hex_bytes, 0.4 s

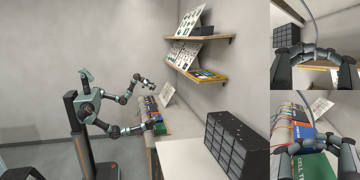R 152 808 1302, 35 19 92, 87 -43 -25, 3, tips 0 -12 129, 12 8 130, -12 9 130. L 175 526 1398, 80 54 -27, 39 -10 92, 3, tips 0 12 130, 12 -7 130, -12 -9 131. Base. Camera 1800, -3 35 93, 100 8 0

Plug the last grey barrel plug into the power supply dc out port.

8096D678D93F7F8592FFF800800800800800800800800800C8291B91B68FAE5700FFF800800800800800800800800800800800800
